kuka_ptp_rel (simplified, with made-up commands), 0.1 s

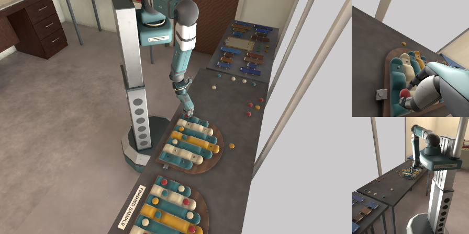R joints 79 72 124 -53 0, 148 -374 59, 0 0 -100, 19 -98 0, 13, tips 15 26 125, 15 63 126, 7 44 71. Torso joints 864. Base. Camera -189 -1177 997, 21 64 -74, 96 -29 2

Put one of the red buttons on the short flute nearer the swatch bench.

PTP_REL {A1 -0.15, A2 0.36, A3 -0.40, A4 0.04, A5 0.12}
GRIP(0.0)
